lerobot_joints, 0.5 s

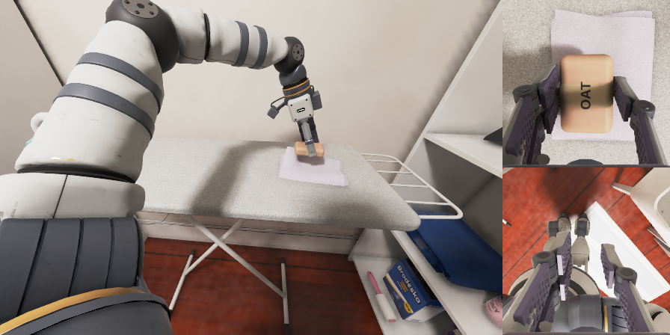R joints 169 29 87 91 -37 -112 72, 277 -114 1126, 0 1 -100, 0 -100 -1, 30. L joints 166 41 29 79 -36 -62 -43, 529 294 950, 29 -27 -92, -78 -62 -7, 54. Torso joints 383. Camera 119 68 1161, 53 64 -55, 77 -64 0
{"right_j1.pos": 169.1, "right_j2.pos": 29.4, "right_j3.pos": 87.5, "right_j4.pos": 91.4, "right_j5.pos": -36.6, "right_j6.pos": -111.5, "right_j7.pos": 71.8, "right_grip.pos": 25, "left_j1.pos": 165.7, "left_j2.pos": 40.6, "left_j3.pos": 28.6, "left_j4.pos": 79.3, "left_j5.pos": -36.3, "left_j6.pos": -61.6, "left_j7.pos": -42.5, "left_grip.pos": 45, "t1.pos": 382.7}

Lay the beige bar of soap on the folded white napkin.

{"right_j1.pos": 169.1, "right_j2.pos": 29.5, "right_j3.pos": 87.5, "right_j4.pos": 91.5, "right_j5.pos": -36.6, "right_j6.pos": -111.5, "right_j7.pos": 71.8, "right_grip.pos": 25, "left_j1.pos": 165.6, "left_j2.pos": 43.2, "left_j3.pos": 26.5, "left_j4.pos": 82.9, "left_j5.pos": -38.0, "left_j6.pos": -58.1, "left_j7.pos": -43.0, "left_grip.pos": 35, "t1.pos": 382.7}
